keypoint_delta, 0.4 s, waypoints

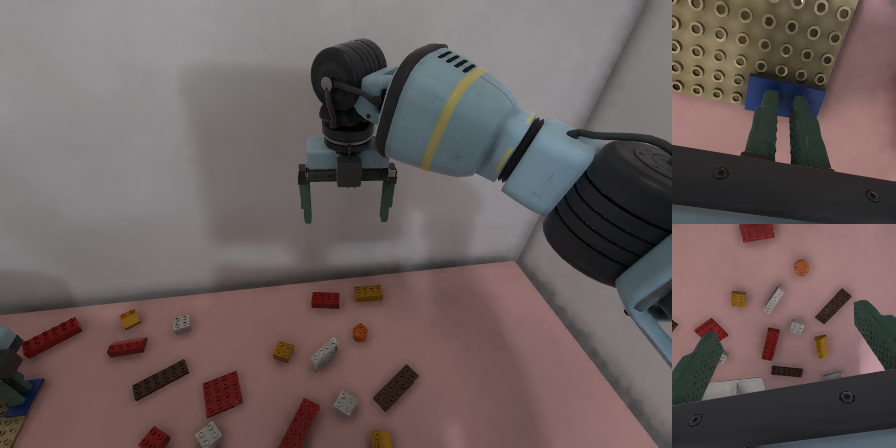R 16 321 417, 0 100 0, 100 0 3, 110. L -565 604 264, 0 100 1, -16 -1 99, 12. Base. Camera 634, 0 63 77, 100 0 0

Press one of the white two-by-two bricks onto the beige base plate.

R500501500 L504491500493499546507501453 B500500500
